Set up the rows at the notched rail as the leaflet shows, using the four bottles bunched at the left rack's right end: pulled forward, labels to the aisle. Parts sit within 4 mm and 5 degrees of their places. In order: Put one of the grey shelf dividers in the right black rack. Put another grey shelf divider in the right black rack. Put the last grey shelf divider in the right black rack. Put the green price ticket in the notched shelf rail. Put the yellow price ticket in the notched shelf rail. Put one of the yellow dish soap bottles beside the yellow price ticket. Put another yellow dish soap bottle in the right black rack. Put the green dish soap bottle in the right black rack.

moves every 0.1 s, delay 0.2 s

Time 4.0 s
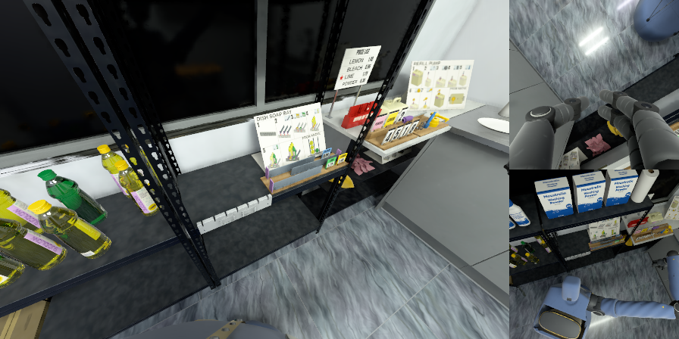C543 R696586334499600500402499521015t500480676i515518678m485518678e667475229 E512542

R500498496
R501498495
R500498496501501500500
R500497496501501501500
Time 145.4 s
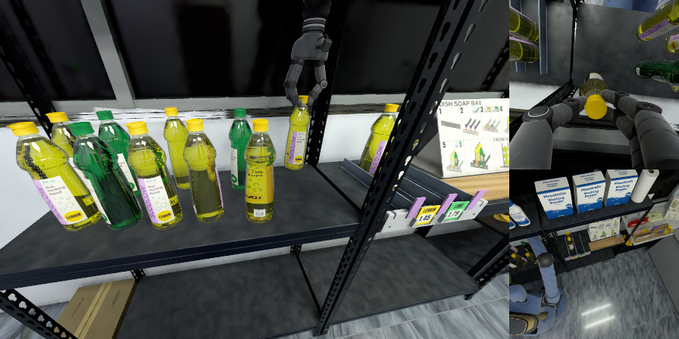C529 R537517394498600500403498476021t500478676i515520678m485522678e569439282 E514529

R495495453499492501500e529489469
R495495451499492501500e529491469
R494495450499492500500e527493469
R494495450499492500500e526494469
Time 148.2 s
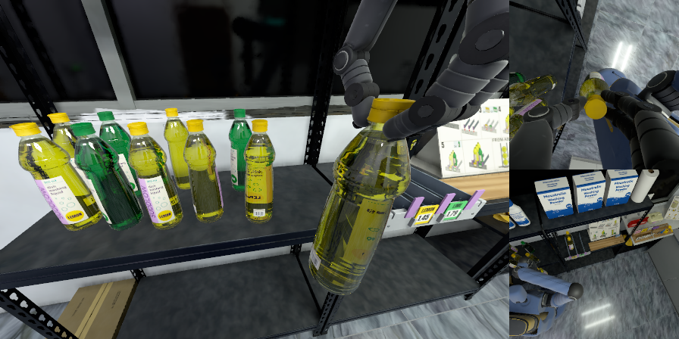C529 R529508287500600497538497408021t500478676i515520678m485522678e619436221 E514529

hold
B501499500
B504493499
B508485497
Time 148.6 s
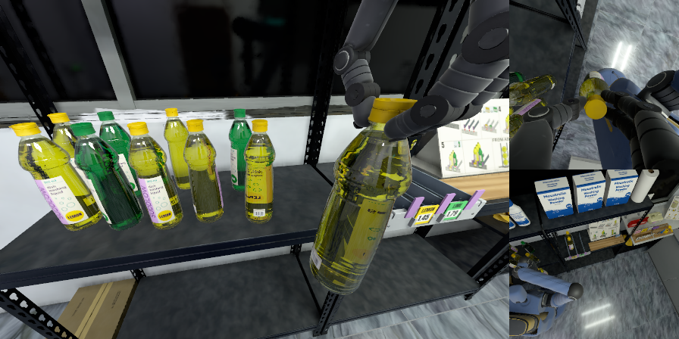C529 R529508287500600497538497407021t500478676i515520678m485522678e619436221 E514529

B512476495
B516468493
B519461492
B522455491
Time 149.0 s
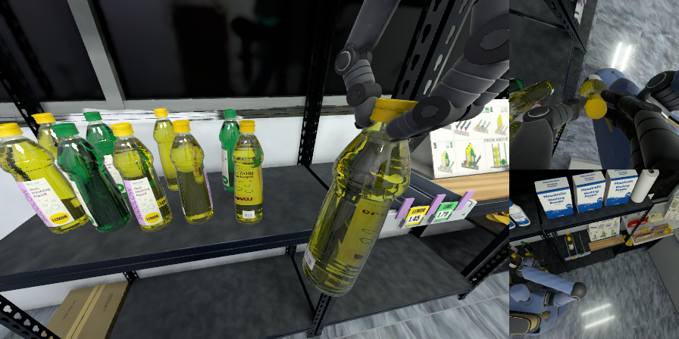C529 R530508287500600497538497407020t500478676i515520678m485521678e620436221 E514529

B526449490
B528444489
B530441488
B531438488
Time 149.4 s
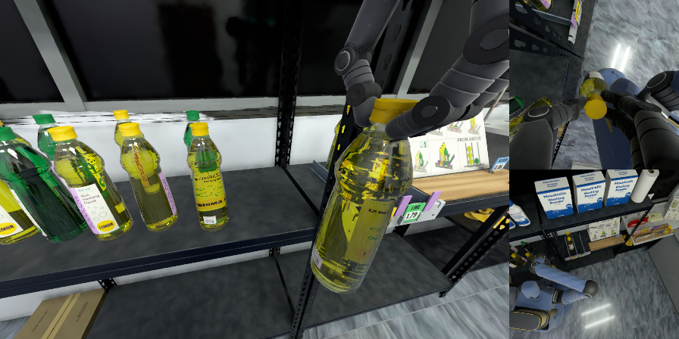C529 R530508287500600497538497407020t500478676i515520678m485521678e619436221 E514529

B532436488
B532436487
B531437487
R497496499 B530440488
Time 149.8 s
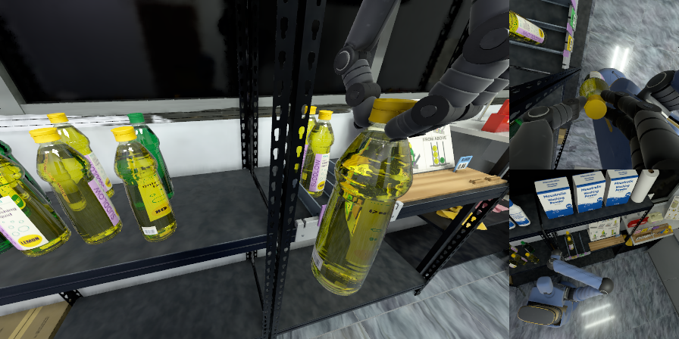C529 R529508287500600497538497407021t500478676i515520678m485522678e619436221 E514529

B529443489
B527447490
B524452491
B521459491
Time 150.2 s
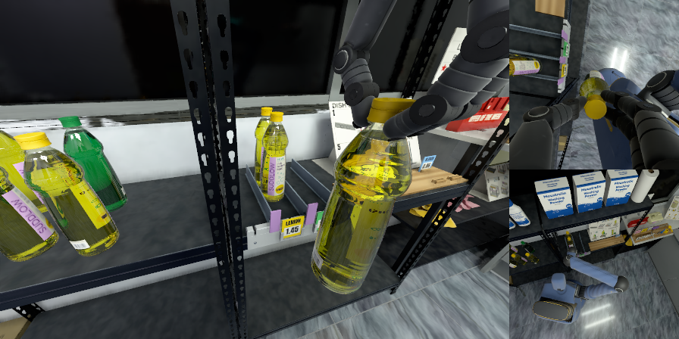C529 R529508287500600497538497407021t500478676i515520678m485521678e618436221 E514529

B517466493
B513473495
B509481496
B505490498
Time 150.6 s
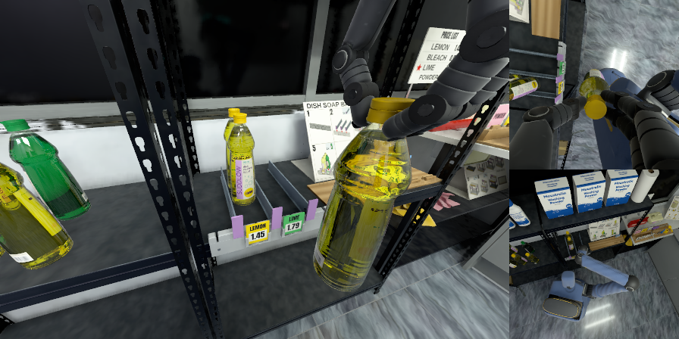C529 R529508287500600497538497407021t500478676i515520678m485522678e618436221 E514529

hold
hold
hold
hold
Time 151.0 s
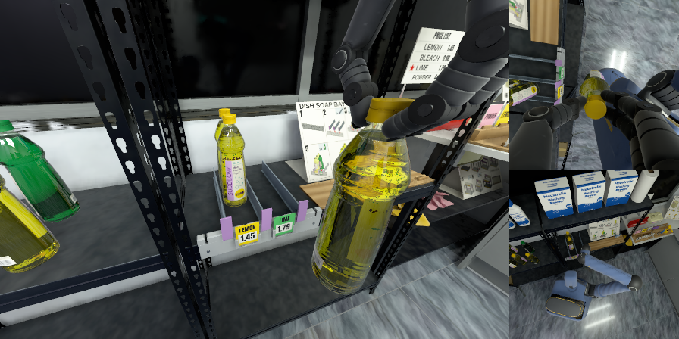C529 R529508287500600497538497407021t500478676i515520678m485521678e618436221 E514529

hold
hold
hold
hold
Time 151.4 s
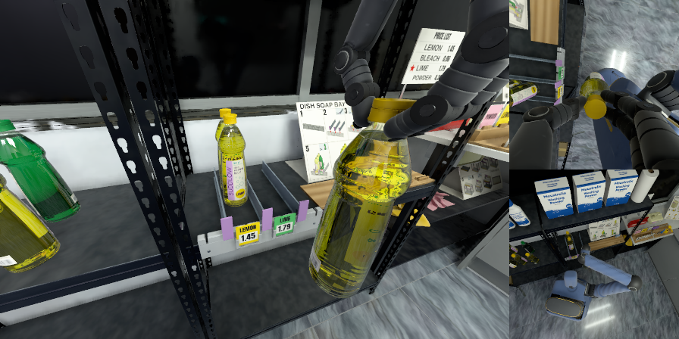C529 R529508287500600497538497407021t500478676i515520678m485521678e619436221 E514529

hold
R497496500500501500500
R494496501500503500500
R492496503500505500500
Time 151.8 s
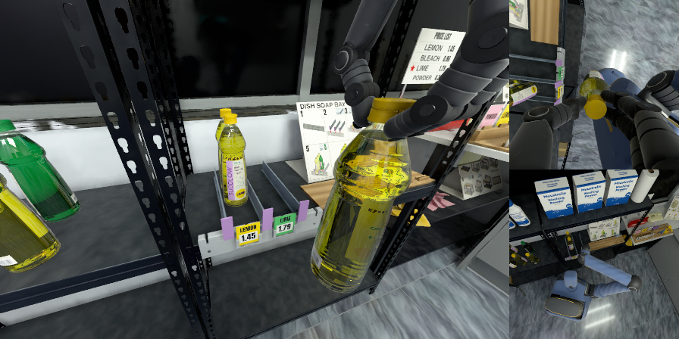C529 R529508287500600497538497407021t500478676i515520678m485521678e619436221 E514529

R490495505500507500500
R486495507500510500500
R482494509500512500500
R478494512500515500500
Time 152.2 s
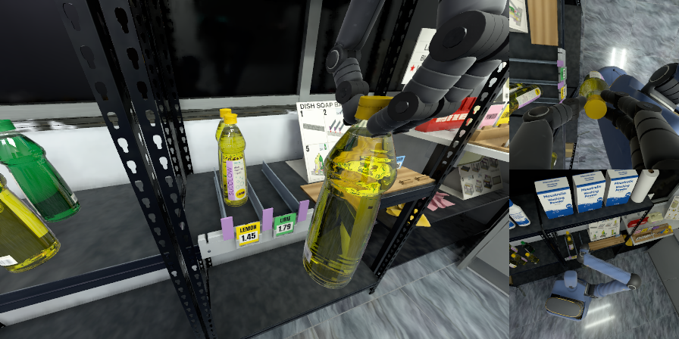C529 R525508290500600497527497404021t500478676i515520678m485521678e616435225 E514529

R476494514500517500500
R474494515500519500500e482495522
R472493516500521500500e478493514
R470493517500522500500e475491509
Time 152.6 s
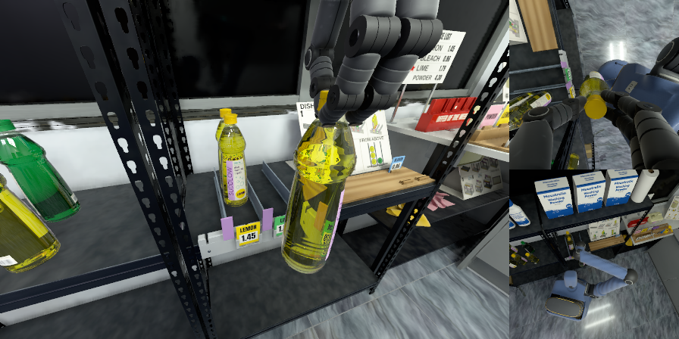C529 R516507296500600497503497400021t500478676i515520678m485521678e609433235 E514529

R471493518500522500500e476493514
R473493519500522500500e479497521
R475494520500521500500e481499524
R478495521500520500500e482499521
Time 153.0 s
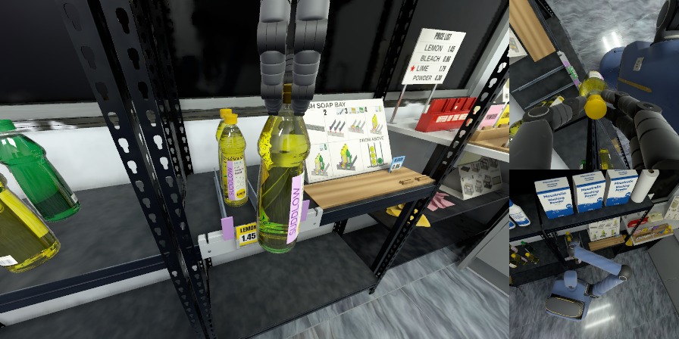C529 R504505304499600496471496404021t500478676i515520678m485521678e598430242 E514529

R481495522501518500500e481497512
R484495523501517500500e481496505
R487496523500516500500e482498507
R490497522500514500500e486500512
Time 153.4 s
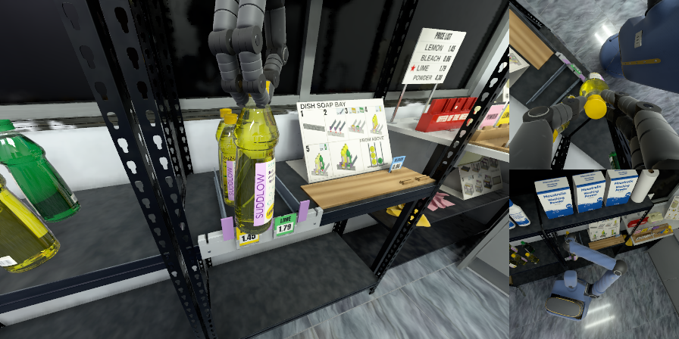C529 R497505313499600497446497416021t500478676i515520678m485521678e589429248 E514529

R492498522501512500500e490502515
R493499519501512500500e492502513
R493501516500511500500e492501507
R494503513500511500500t500521492m500481492e494500503
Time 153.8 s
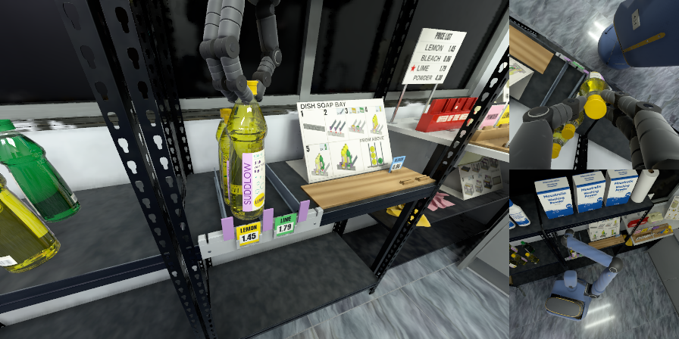C529 R493505323498600497430497429021t500478676i515520678m485521678e583429254 E514529

R495505511501510500500e498502506
R496507508501510500500e502505511
R496507507500509501500e504506514
R496505506500508501500e504505512
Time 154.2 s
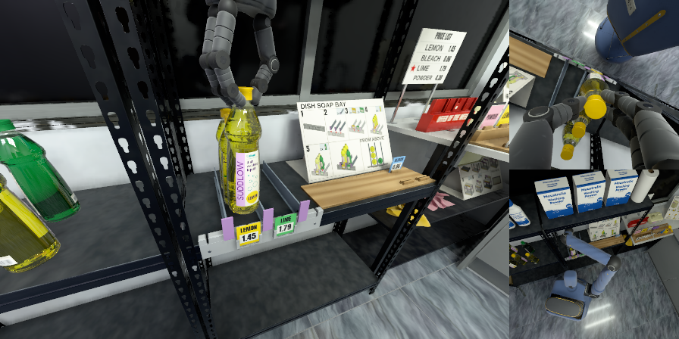C529 R492509328498600497420497440021t500477676i515520678m485521678e582430257 E514529

R497504504501506500500
R497502502501504500500
R498500501500503500500
hold
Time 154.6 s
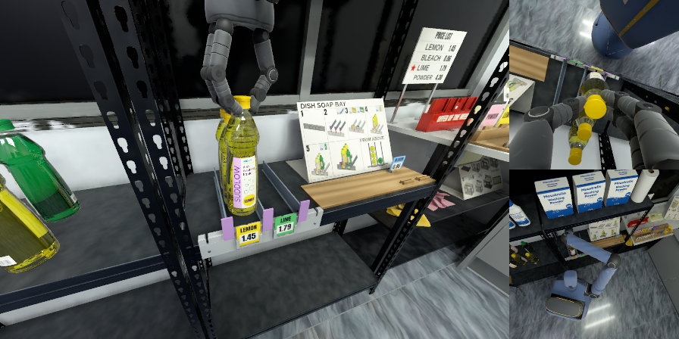C529 R491512330498600498415497447021t500477676i515520678m485521678e583432261 E514529

hold
hold
hold
hold
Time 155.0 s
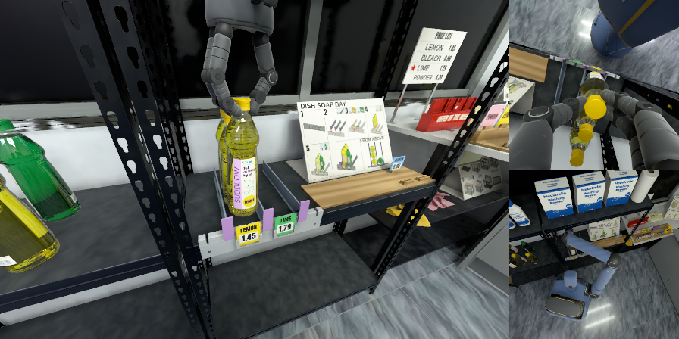C529 R491512331498600498414497449021t500477676i515520678m485521678e583432262 E514529

hold
R500496499
hold
hold
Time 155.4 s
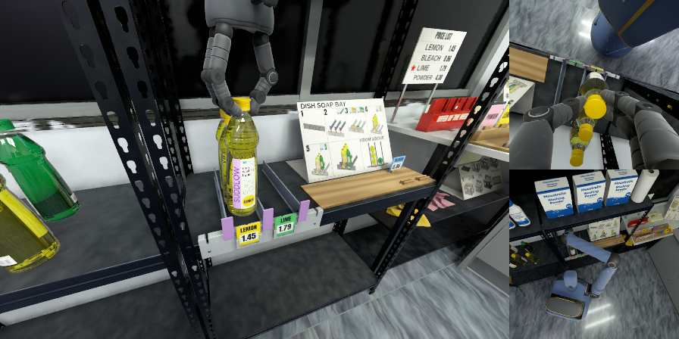C529 R491512331498600498414497449021t500477676i515520678m485521678e583432262 E514529

hold
hold
hold
hold
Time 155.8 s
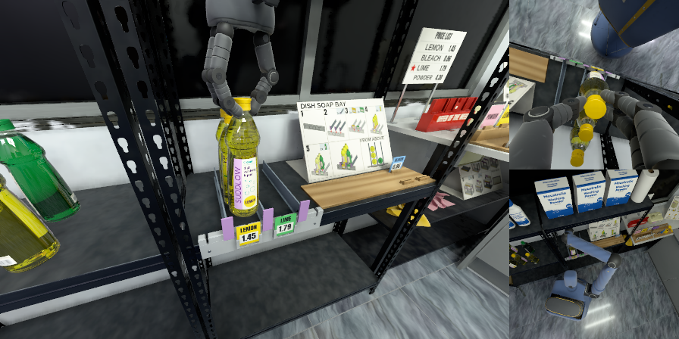C529 R491512331498600498414497449021t500477676i515520678m485521678e583432262 E514529

hold
hold
hold
hold
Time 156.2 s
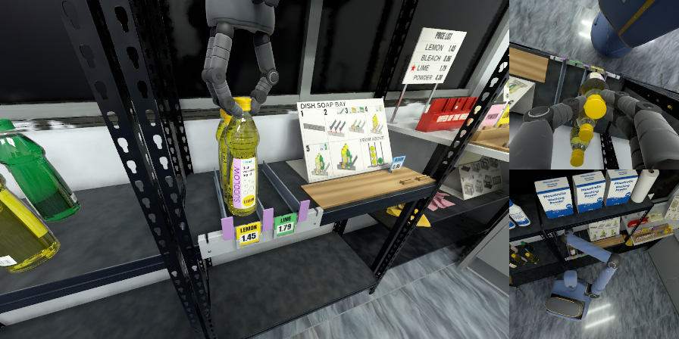C529 R491512331498600498414497449021t500477676i515520678m485521678e583432262 E514529

hold
hold
R497500501500498500500
R497502504500497500500
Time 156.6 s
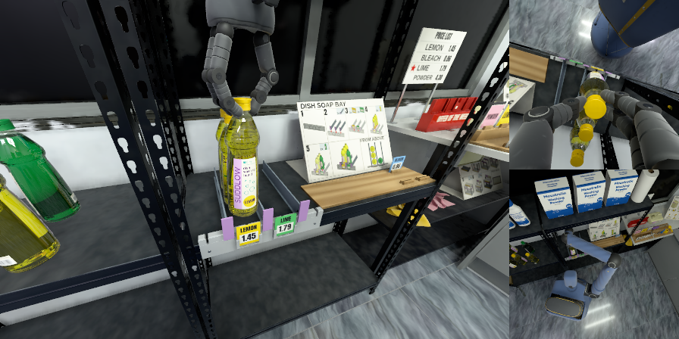C529 R491512331498600498414497449021t500477676i515520678m485521678e583432262 E514529

R497503504500496500500
R497502503500497500500
R497502503500497500500
R497503504500497501500
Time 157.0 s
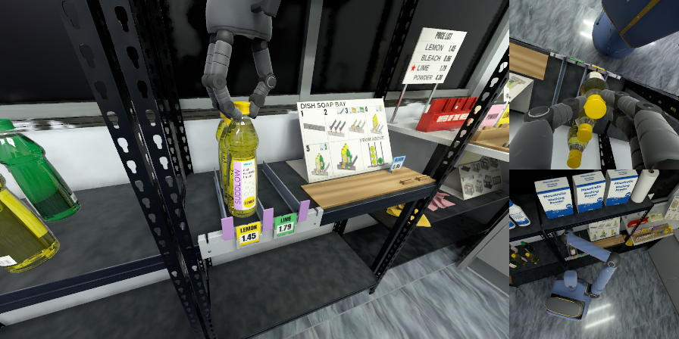C529 R490515332498600497417497445021t500477676i515520678m485521678e582433264 E514529

R497506502
R498510500501499500500
R499512499
R499510499
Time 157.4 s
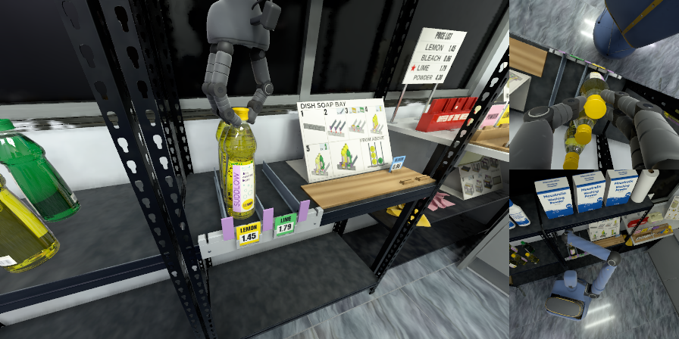C529 R490519334498600498418497442021t500477676i515520678m485521678e584434267 E514529

R499506499
R498503499
R498500499
hold
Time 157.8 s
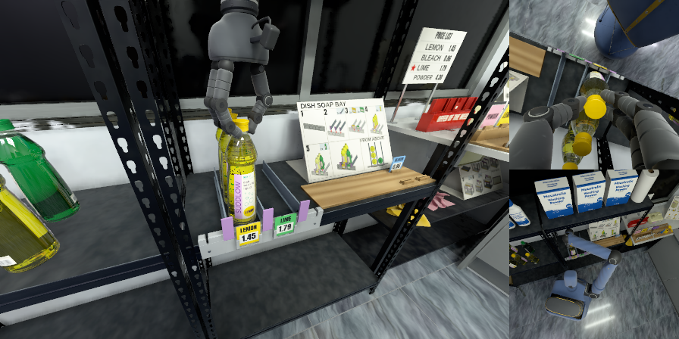C529 R490524334498600498418497442021t500477676i515520678m485521678e585436270 E514529

hold
R499501499t500516494i500488496m500486495
Rt500506498i500496498m500495498
Rt500499500i500501500m500501500
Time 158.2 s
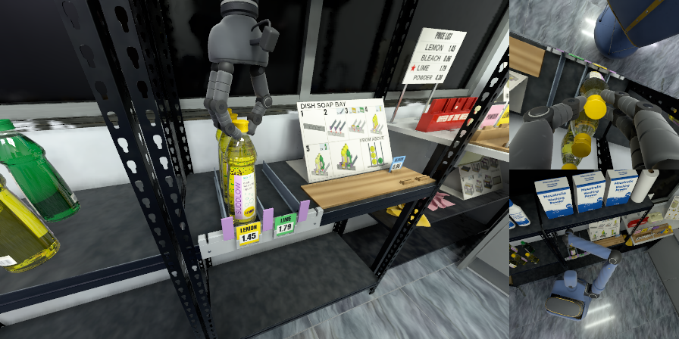C529 R490524334498600498418497442020t500478676i515520678m485521678e586437271 E514529

Rt500498500i500502500m500502500
Rt500496500i500503500m500503500
Rt500495500i500503500m500503500
Rt500488500i500513500m500512500
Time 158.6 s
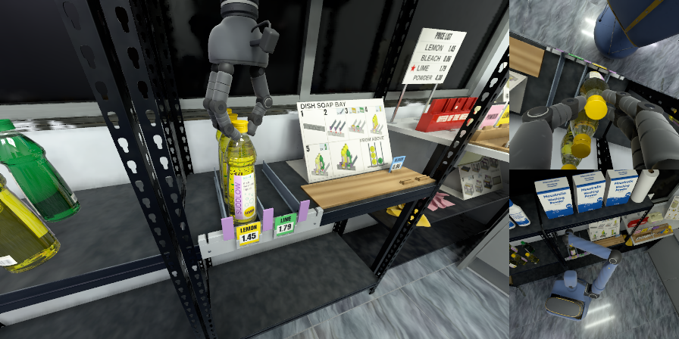C529 R490524334498600498418497442026t500475676i515523678m485525678e586437271 E514529

Ri500515500m500513500
Ri500510500m500509500
Ri500503500m500502500
R499497499i500499500e498498497
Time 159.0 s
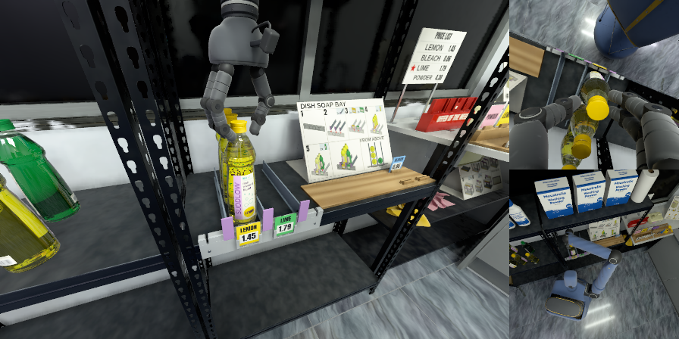C529 R490524334498600498418497442048t500465676i515535678m485536678e586437271 E514529

R499488499e495494491
R500478499e492491486
R501474497e492490483
R505475495
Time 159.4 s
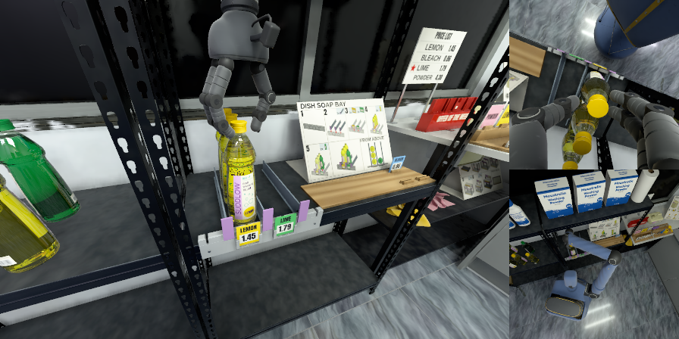C529 R490520334498600498418497442050t500463676i515536678m485536678e584435267 E514529

R514483487
R522491477
R528492464
R529488453e534499463
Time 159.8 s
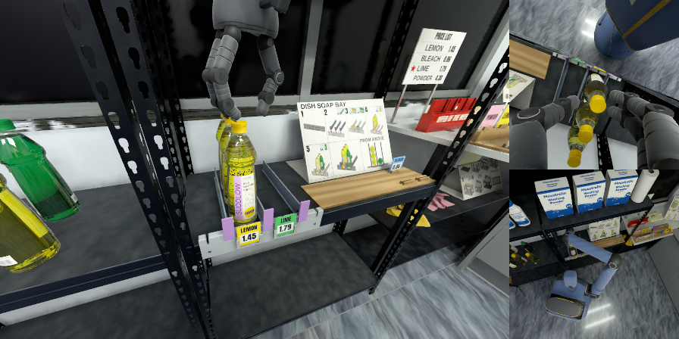C529 R496513328497600498418497442050t500463676i515536678m485536678e588432259 E514529

R527483445
R523481443
R520481446
R517483452e518498458
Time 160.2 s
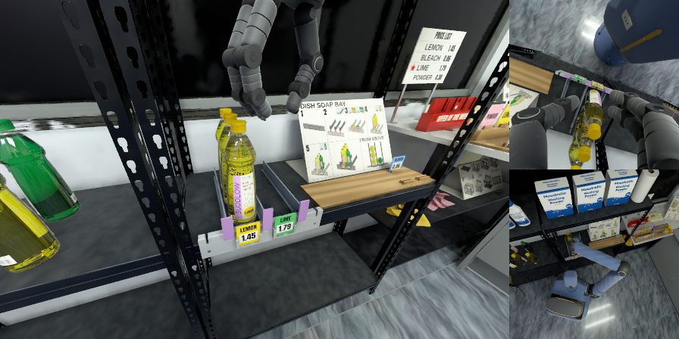C529 R508507307497600499418497442050t500463676i515536678m485536678e603432243 E514529

R513486463
R508490474
R503495487
hold
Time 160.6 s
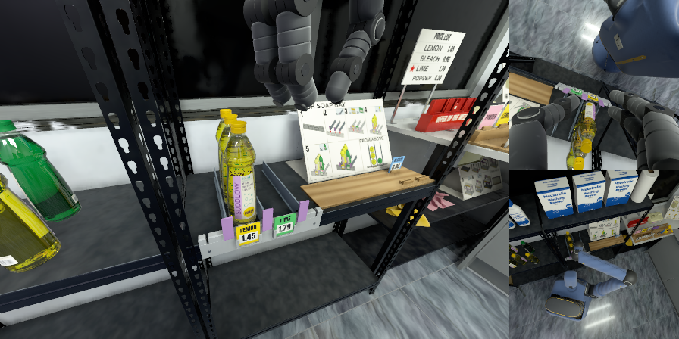C529 R514501291497600499418497442050t500463676i515536678m485536678e610433229 E514529

hold
hold
B498504501
B494512503
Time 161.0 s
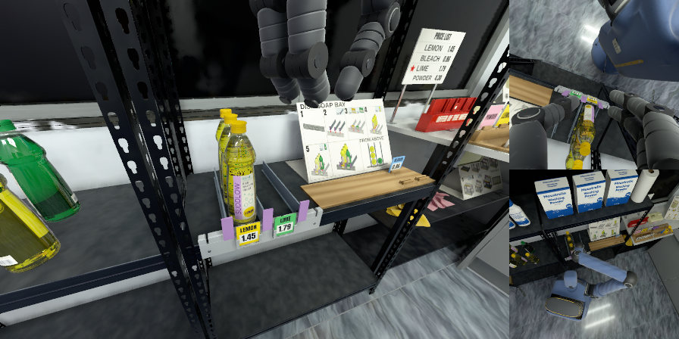C529 R514501290498600498418497442050t500463676i515536678m485536678e610432228 E514529

B489520504
B485529506
R498499498 B481537508
B477544509
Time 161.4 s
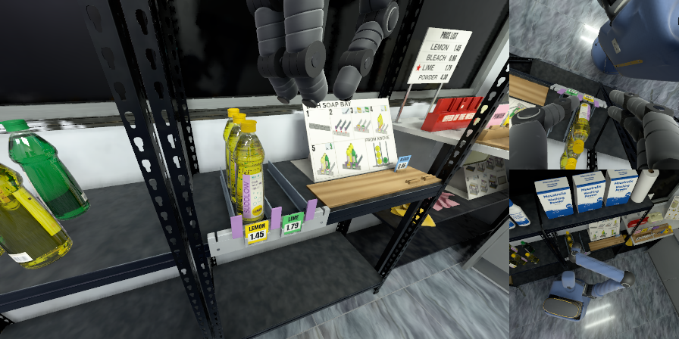C529 R514501290498600498418497442050t500463676i515536678m485536678e608432228 E514529

B473550510
B471555512
B469558513
B467561513
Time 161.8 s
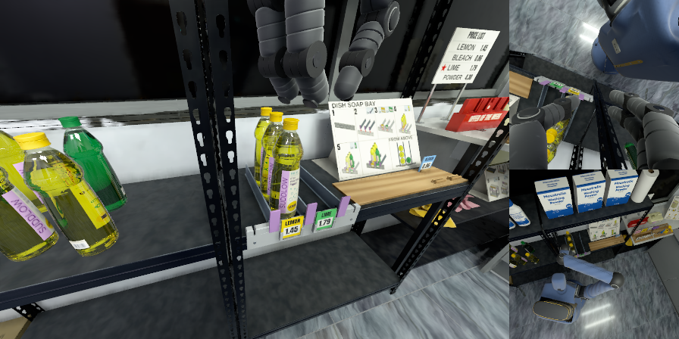C529 R514501290498600498418497442050t500463676i515536678m485536678e612432228 E514529

B466563513
B467563513
B468561513
B469558512
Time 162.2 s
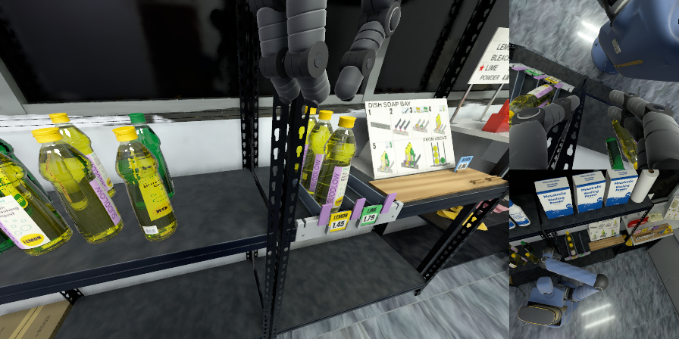C529 R514501290498600498418497442050t500463676i515536678m485536678e610432228 E514529

B471555511
B473550511
B477543509
B481536508
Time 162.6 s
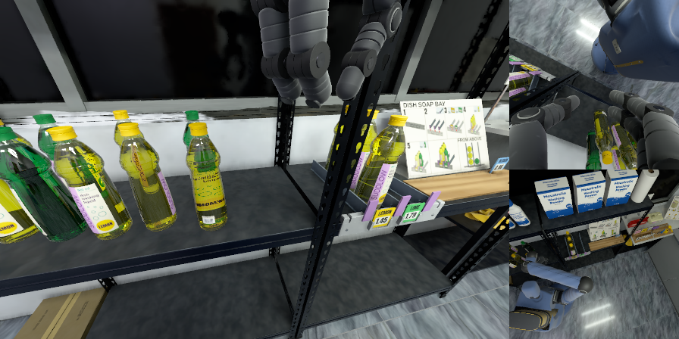C529 R514501290498600498418497442050t500463676i515536678m485536678e610432227 E514529

B485529506
B489521504
B494512502
hold
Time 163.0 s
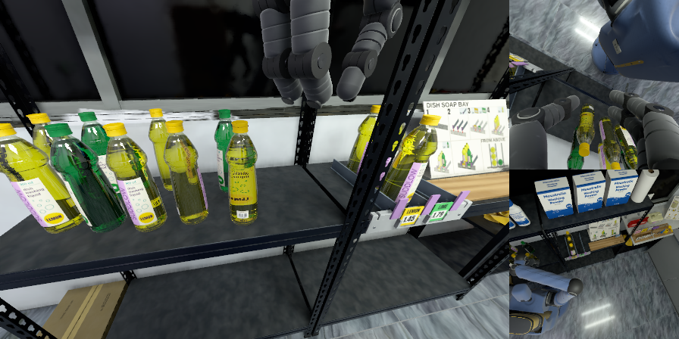C529 R515501290498600498418497442050t500463676i515536678m485536678e610432227 E514529

hold
hold
hold
R492503509500501500500
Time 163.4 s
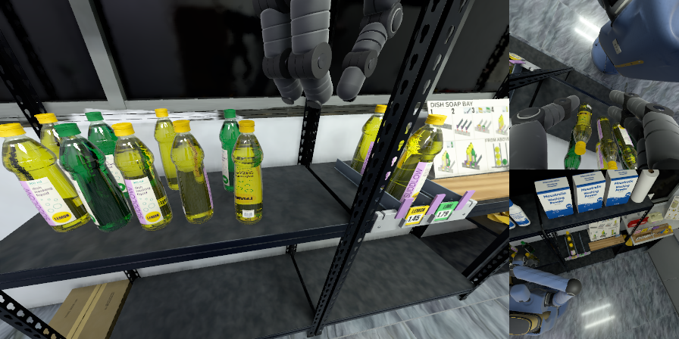C529 R515501290498600498418497442050t500463676i515536678m485536678e610432227 E514529

R488507521500502499500
R482512537500503499500
R476515546501504499500
R473517553502505499500e473500543
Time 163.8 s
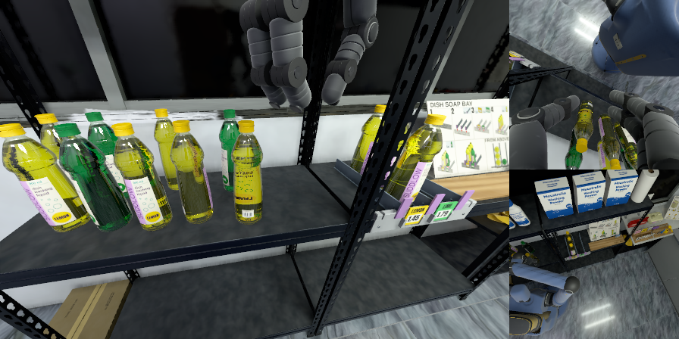C529 R510504299499600498417497444050t500463676i515536678m485536678e605432236 E514529

R472517555502505499500e469500541
R471513556502504500500e466501540
R472509557502503500500e463502537
R474505557e460502533
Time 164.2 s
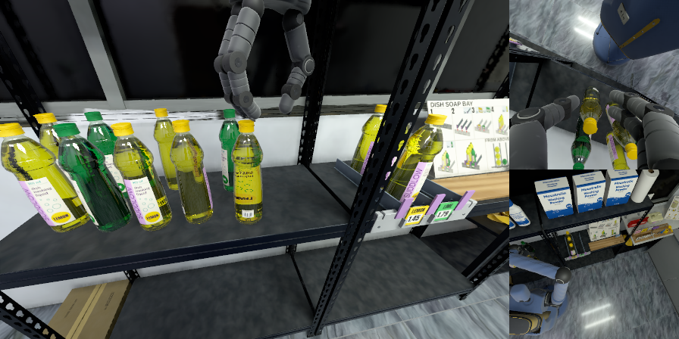C529 R501510319500600498414499449050t500463676i515536678m485536678e594431250 E514529

R474502556502501500500e457503530
R475500556e454504528
R475500556e452506527
R476500554e451507526
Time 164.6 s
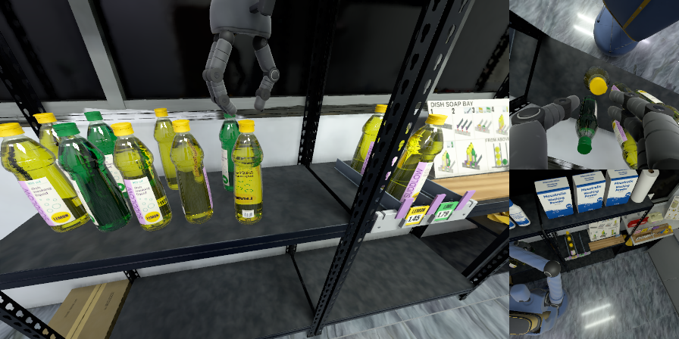C529 R489512346500600498412499452050t500463676i515536678m485536678e570432267 E514529

R478500550502501500500
R483499538
R488498526
R494497513
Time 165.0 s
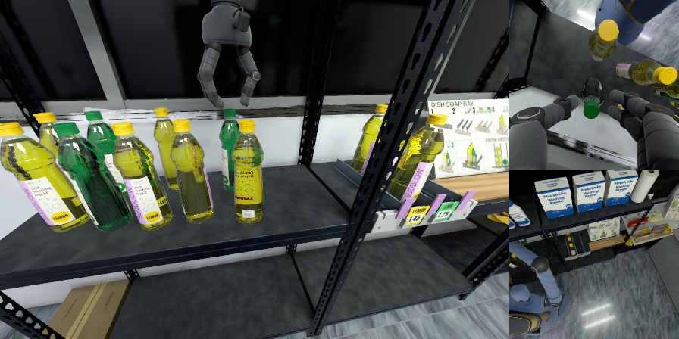C529 R480513367500600499412499452050t500463676i515536678m485536678e550435276 E514529

hold
hold
hold
R499506499
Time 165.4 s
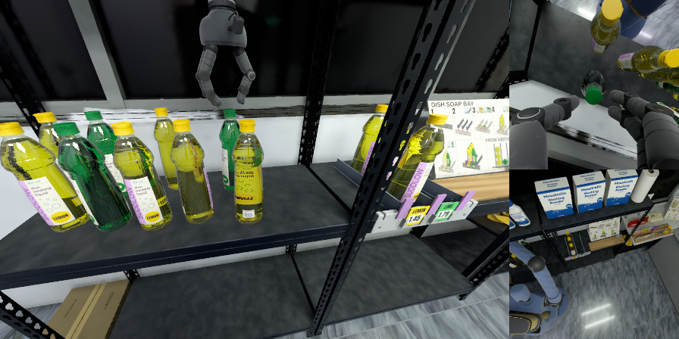C529 R479513370500600500412500453050t500463676i515536678m485536678e547436277 E514529

R500514498
R500518499
R500518499
R499516499
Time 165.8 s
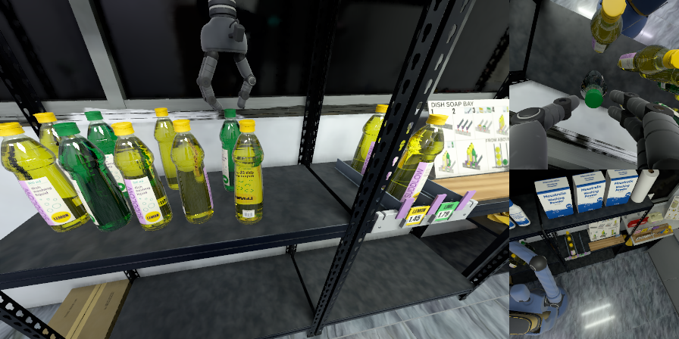C529 R479518370500600500412500452050t500463676i515536678m485536678e551437280 E514529

R499513498
R498507498
R499502499
hold
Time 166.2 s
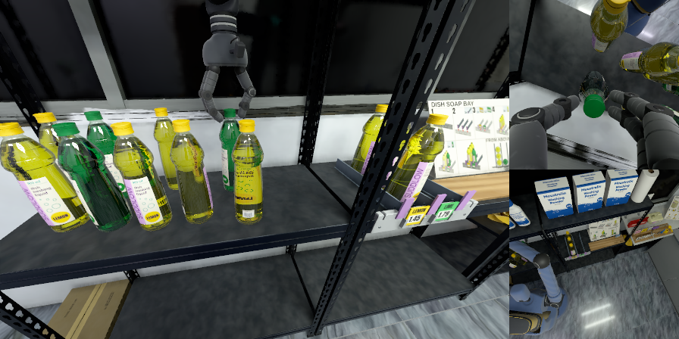C529 R479523370500600500412500453050t500463676i515536678m485536678e555439283 E514529

hold
Rt500504500i500496500m500496500
Rt500512500i500488500m500488500
Ri500488500m500488500
Rt500512500i500488500m500488500
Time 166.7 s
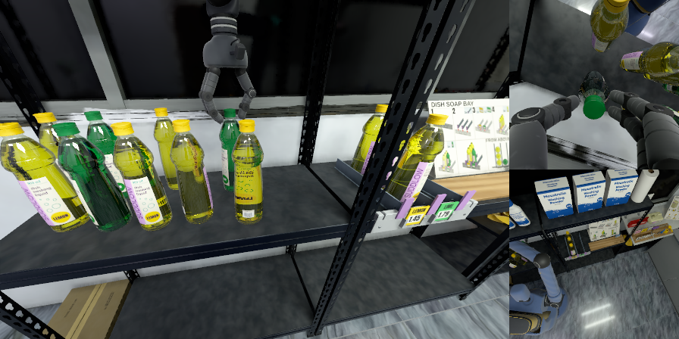C529 R479524370500600500412500452046t500465676i515534678m485534678e555439284 E514529

Rt500508500i500488500m500488500
R498499499t500504498i500498499m500498499
Rt500512495i500495497m500493496
Rt500521490i500489494m500487493
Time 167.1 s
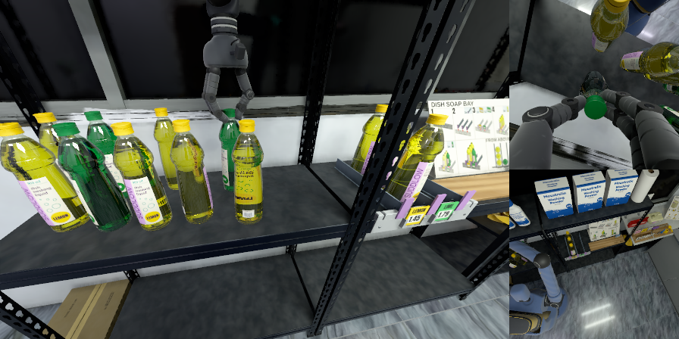C529 R479523370500600500412500452023t500475677i515520679m485522679e555439284 E514529

Rt500521490i500487494m500484493
R499495499t500522491i500485495m500481494
R500491499499500500500
R502487498499500501500
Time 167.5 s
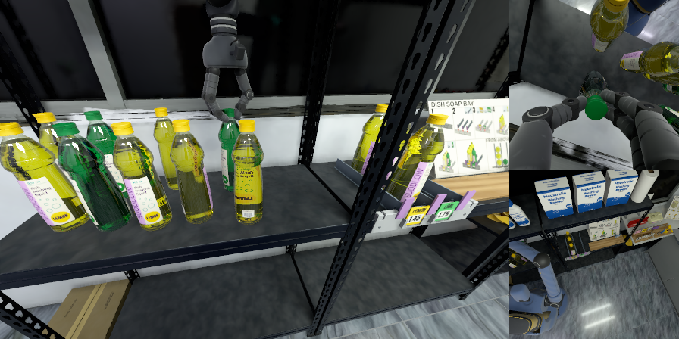C529 R479524370500600500412500452021t500478675i515520677m485522677e555439284 E514529

R505485497i500485494m500480492
R512485495500500501500
R518482493500500501500
R526484491499500501500
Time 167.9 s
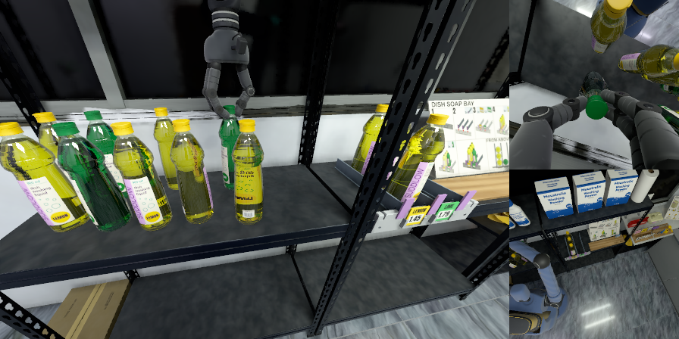C529 R481520369499600499412498452020t500478676i515520677m485522678e557438282 E514529

R531488488e525494486
R536494487e531495485
R539495485e533495483
R540496483500499500500e534496481
